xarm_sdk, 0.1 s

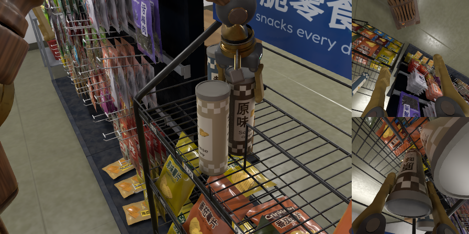R 468 -510 161, 26 -4 -97, 13 99 -1, 67. L 430 -10 284, 0 1 -100, 0 100 1, 100. Camera -195 -597 533, 79 29 -55, 31 -95 -7
right.set_servo_cartesian([468.4, -510.0, 160.7, -179.6, 15.1, 172.8])
right.set_gripper_position(568)
left.set_servo_cartesian([430.2, -10.3, 284.3, 179.7, -0.1, -179.9])
left.set_gripper_position(850)

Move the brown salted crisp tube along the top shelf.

right.set_servo_cartesian([469.5, -508.1, 171.4, -180.1, 15.2, 173.2])
right.set_gripper_position(552)
left.set_servo_cartesian([430.2, -10.3, 284.3, 179.8, 0.0, -179.9])
